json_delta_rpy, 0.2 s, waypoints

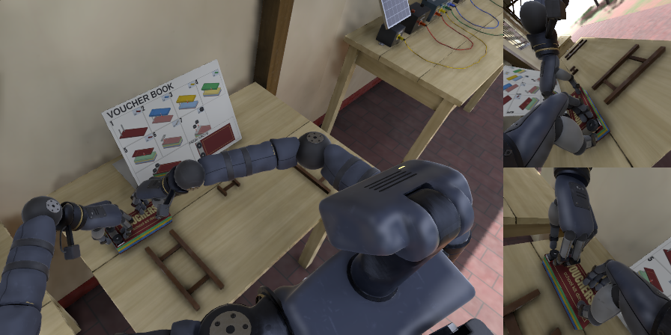R 521 235 54, -3 8 -100, 73 68 3, 33, tips 14 24 122, 21 71 125, 4 74 124, -12 75 122, -27 77 109. L 485 338 61, 1 -4 -100, -11 99 -4, 29, tips 15 -25 124, 23 -69 125, 6 -69 125, -10 -40 66, -21 -39 59. Base. Camera -34 313 928, 52 -37 -77, -47 -88 10

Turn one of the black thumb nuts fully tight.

{"right": {"position": {"x": 1.9, "y": -2.2, "z": -23.9}, "rotation": {"roll": -0.4, "pitch": 0.5, "yaw": -0.4}, "grip": 0.37, "thumb": {"thumb_x": 1.0, "thumb_y": -1.6, "thumb_z": 1.1}, "index": {"index_x": 0.0, "index_y": 1.6, "index_z": 0.3}, "middle": {"middle_x": 0.0, "middle_y": -0.1, "middle_z": 1.0}, "ring": {"ring_x": 0.0, "ring_y": -0.4, "ring_z": 0.0}, "little": {"little_x": 0.1, "little_y": -0.3, "little_z": 0.0}}, "left": {"position": {"x": 21.0, "y": 5.6, "z": -2.4}, "rotation": {"roll": -0.5, "pitch": 0.5, "yaw": 8.8}, "thumb": {"thumb_x": 0.2, "thumb_y": 0.0, "thumb_z": 0.0}, "index": {"index_x": 0.0, "index_y": -0.1, "index_z": 0.0}, "middle": {"middle_x": 0.0, "middle_y": -0.1, "middle_z": 0.0}, "ring": {"ring_x": -0.1, "ring_y": 0.0, "ring_z": 0.2}, "little": {"little_x": 0.4, "little_y": 0.1, "little_z": -0.8}}, "base": {"forward": 0.1, "left": 0.0, "turn_left": 0.0}}
